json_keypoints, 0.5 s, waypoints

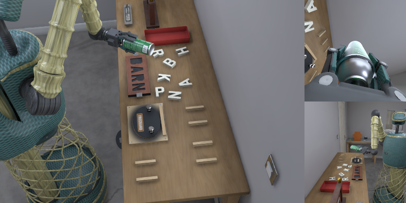R 604 -99 320, 51 -86 -1, 1 -1 100, 64. Camera 7 -1323 1470, 31 56 -77, 85 -53 -4
{"arm": {"points": [541.9, 3.9, 321.4, 603.3, -98.8, 278.2, 604.0, -99.2, 362.5]}}

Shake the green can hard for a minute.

{"arm": {"points": [624.4, -130.9, 320.8, 685.9, -233.7, 283.1, 686.3, -233.8, 357.6]}}
